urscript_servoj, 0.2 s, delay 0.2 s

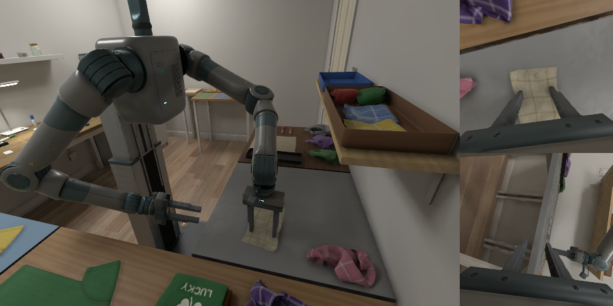R joints -51 20 -20 113 -140 -21 -129, 248 -175 760, 93 25 -26, 26 7 96, 48. L joints 69 -14 -108 64 -103 70 -12, 516 -207 774, 0 0 -100, -100 9 0, 70. Torso joints 793. Camera 591 -768 1377, -27 85 -46, 96 28 -5
servoj([-0.8962, 0.3488, -0.3457, 1.9712, -2.4407, -0.3623, -2.2459]) # right
rq_move(160) # right
servoj([1.2064, -0.2485, -1.8822, 1.1108, -1.8050, 1.2257, -0.2030]) # left
rq_move(115) # left
set_torso([0.793])

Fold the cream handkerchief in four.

servoj([-0.8962, 0.3487, -0.3451, 1.9718, -2.4402, -0.3613, -2.2460]) # right
servoj([1.2161, -0.2351, -1.9207, 1.2181, -1.8272, 1.2148, -0.3470]) # left
